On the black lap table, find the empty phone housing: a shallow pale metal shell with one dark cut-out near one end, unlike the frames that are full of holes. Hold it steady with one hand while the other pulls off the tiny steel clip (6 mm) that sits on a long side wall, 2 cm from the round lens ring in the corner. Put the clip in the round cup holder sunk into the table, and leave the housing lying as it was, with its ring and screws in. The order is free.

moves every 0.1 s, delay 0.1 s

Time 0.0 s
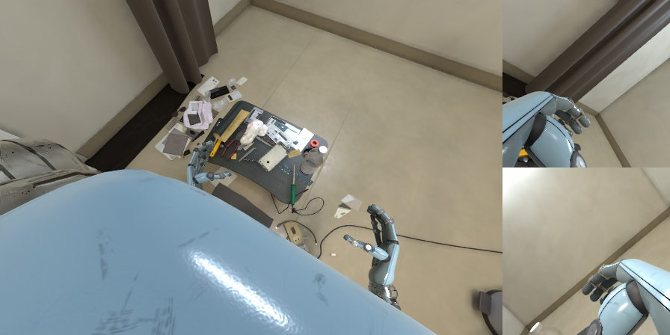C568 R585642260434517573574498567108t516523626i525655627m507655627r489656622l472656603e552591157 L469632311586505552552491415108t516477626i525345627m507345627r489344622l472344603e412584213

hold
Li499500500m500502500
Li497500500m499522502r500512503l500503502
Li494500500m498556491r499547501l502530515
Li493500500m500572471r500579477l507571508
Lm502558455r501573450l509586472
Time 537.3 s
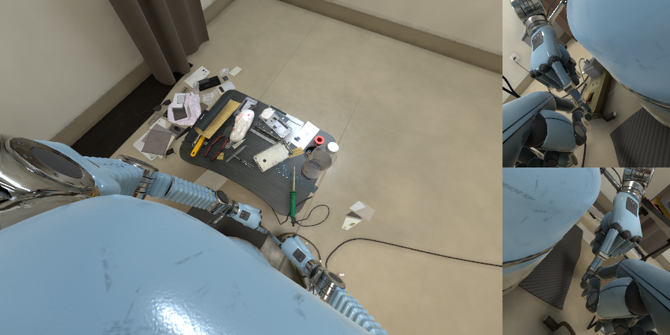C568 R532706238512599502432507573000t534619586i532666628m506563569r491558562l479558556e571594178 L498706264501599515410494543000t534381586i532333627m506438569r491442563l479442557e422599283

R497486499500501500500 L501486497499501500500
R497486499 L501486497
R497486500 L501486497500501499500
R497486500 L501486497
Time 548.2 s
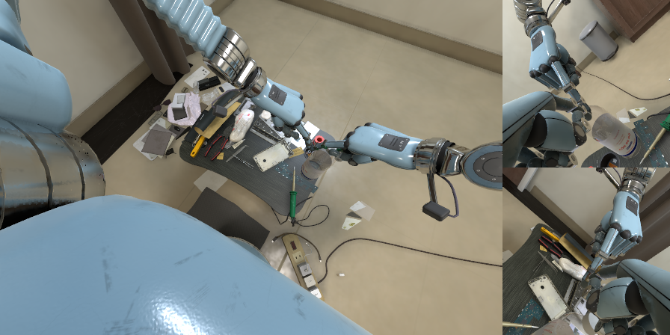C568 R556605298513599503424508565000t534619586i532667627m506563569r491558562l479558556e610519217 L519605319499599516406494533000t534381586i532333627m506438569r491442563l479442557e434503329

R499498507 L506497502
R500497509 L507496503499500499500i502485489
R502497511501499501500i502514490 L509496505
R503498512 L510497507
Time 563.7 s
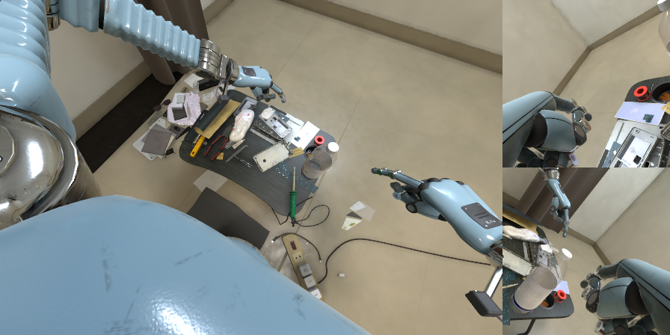C568 R583604270502600507476494597000t534619586i532667627m506563569r491558562l479558556e601515174 L504621362499600503406500467000t534381586i532333627m506438569r491442563l479442557e418527327

R486501478500505501500 L484502512499493499500
R483502473500506501500e490497479 L481501515499491499500
R480504470500506501500e488502476 L480501515499492500500
R479505471501506501500e488503477 L485501512499494500500
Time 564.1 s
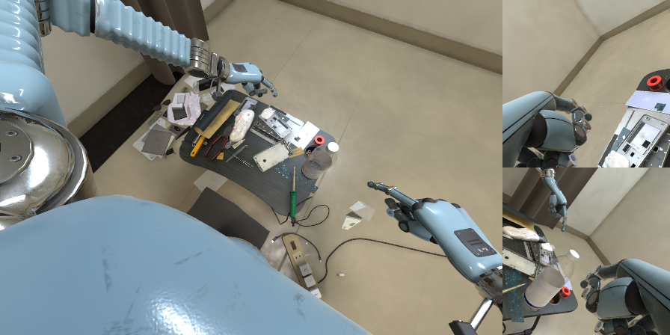C568 R577605260501600507484493598000t534619586i532667627m506563569r491558562l479558556e598512167 L497622368499600501410500457000t534381586i532333627m506438569r491442563l479442557e414528325

R481506475500505502500e490501482 L489502509499495500500
R484504481500504502500 L491500507500496500500
R489504485500503500500e498495498 L495501504
R492503489500502500500e503490509
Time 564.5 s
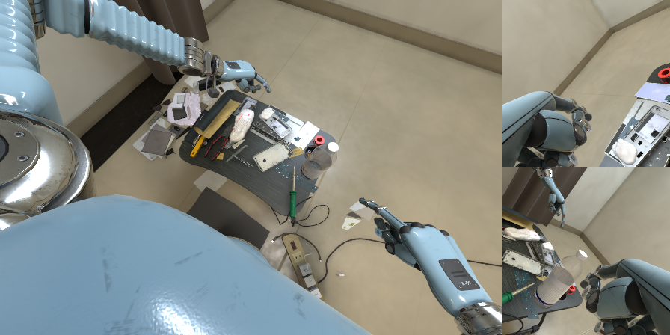C568 R569607250500600508492492599000t534619586i532667627m506563569r491558562l479558556e593513159 L492623372499600500413499451000t534381586i532333627m506438569r491442563l479442557e412529324

R495502494e504492510
Re502497505
hold
hold
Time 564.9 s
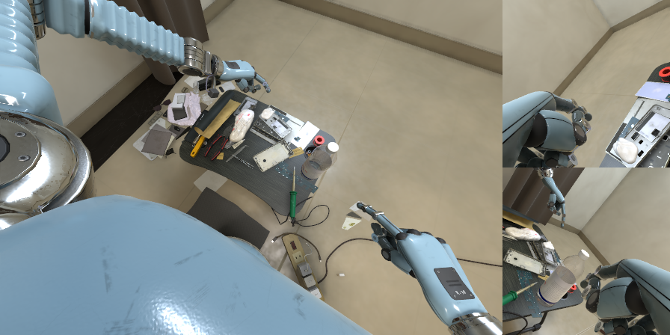C568 R568607248500600508493492599000t534619586i532667627m506563569r491558562l479558556e594510162 L492623372499600500413499451000t534381586i532333627m506438569r491442563l479442557e412529324

L500499500
L501500501
L506504505498498502500
L512508509496495504500
L517513513494492507500
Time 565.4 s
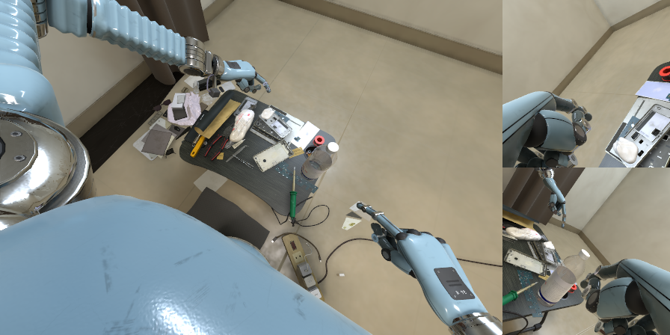C568 R568607248500600508493492599000t534619586i532667627m506563569r491558562l479558556e594510162 L493624372498600499413497450000t534381586i532333627m506438569r491442563l479442557e414529325

R499500500 L518519514493490510500
L518521512493490510500
L515523509492490510500
L512524506492490511500e542507508
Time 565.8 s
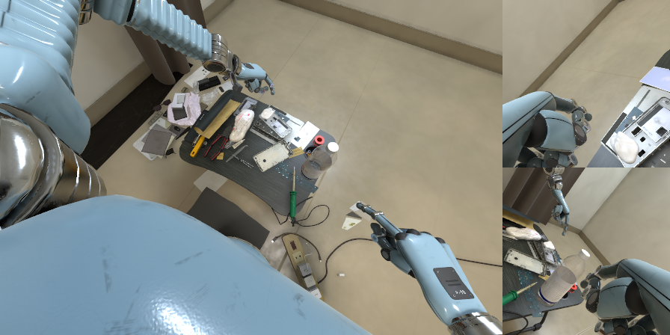C568 R567608248500600508493492599000t534619586i532667627m506563569r491558562l479558556e594510162 L500632377487598487422482440000t534381586i532333627m506438569r491442563l479442557e432528332

L510524504493490511500e530518504
L507523501494491509500e521521501
R500500500 L506518500495493506500
L504512500497496504500
